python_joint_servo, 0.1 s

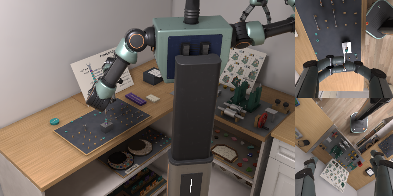R joints 39 102 126 -56 115 129, 284 -394 1472, 0 0 -100, 0 100 0, 126, tips 0 -75 146, 12 74 147, -12 74 147. L joints -17 34 121 24 -102 45, 326 378 1019, -1 16 -99, -87 -49 -7, 0, tips 0 9 129, 12 -7 130, -12 -8 130. Torso joints 939. Base. Camera -1352 357 2066, 85 -10 -52, -12 -99 0
right.servo_j([0.688, 1.777, 2.196, -0.984, 2.008, 2.255])
right.gripper.move(0.126)
right.move_thumb(0.000, -0.075, 0.146)
right.move_index(0.012, 0.074, 0.147)
right.move_middle(-0.012, 0.074, 0.147)
left.servo_j([-0.295, 0.594, 2.110, 0.420, -1.786, 0.781])
left.gripper.move(0.000)
left.move_thumb(0.000, 0.009, 0.129)
left.move_index(0.012, -0.007, 0.130)
left.move_middle(-0.012, -0.008, 0.130)
torso.move(0.939)
base.move(0.000, 0.000, 0.000)

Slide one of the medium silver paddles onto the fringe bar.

right.servo_j([0.693, 1.767, 2.195, -0.989, 2.018, 2.259])
left.servo_j([-0.333, 0.673, 2.122, 0.486, -1.744, 0.824])
left.move_thumb(0.000, 0.007, 0.128)
left.move_index(0.012, -0.006, 0.129)
left.move_middle(-0.012, -0.007, 0.129)
